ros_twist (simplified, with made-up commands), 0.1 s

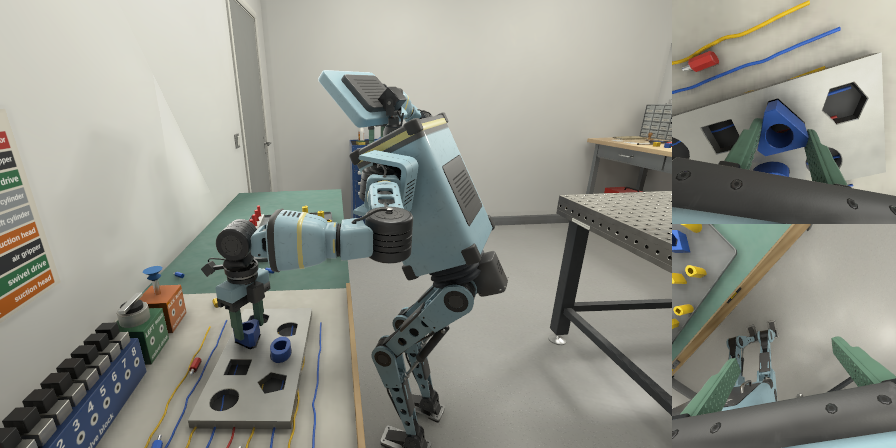R 307 -303 331, 0 0 -100, 0 -100 0, 110. L 178 708 52, 0 1 -100, -5 -100 -1, 50. Base. Camera -347 1202 528, 48 -81 -33, -87 -49 -4

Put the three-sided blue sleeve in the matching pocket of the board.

right_twist: {linear: {x: 0.000, y: 0.000, z: 0.000}, angular: {x: 0.00, y: 0.00, z: 0.00}}
right_gripper: {position: 0.110}
left_twist: {linear: {x: -0.004, y: 0.002, z: -0.034}, angular: {x: 0.00, y: 0.00, z: 0.00}}
left_gripper: {position: 0.041}
cmd_vel: {linear: {x: 0.000, y: 0.000}, angular: {z: 0.00}}
